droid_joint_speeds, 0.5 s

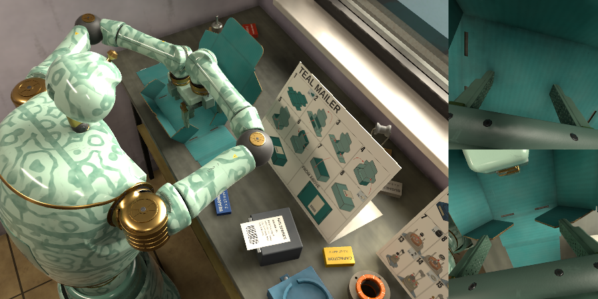R joints 102 8 -81 90 132 -123 45, 478 18 99, -1 0 -100, 98 -19 -1, 106. L joints 104 37 -99 103 118 -98 84, 509 156 15, 1 0 -100, -20 -98 0, 87. Torso joints 235. Base. Camera -88 -685 1116, 41 44 -80, 73 -68 0

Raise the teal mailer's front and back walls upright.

[-0.03, 0.00, -0.01, 0.01, -0.06, 0.02, -0.01, 0.28, 0.00, 0.00, 0.00, 0.00, 0.00, 0.00, 0.00, 0.18, 0.000, 0.000, 0.000, 0.000]
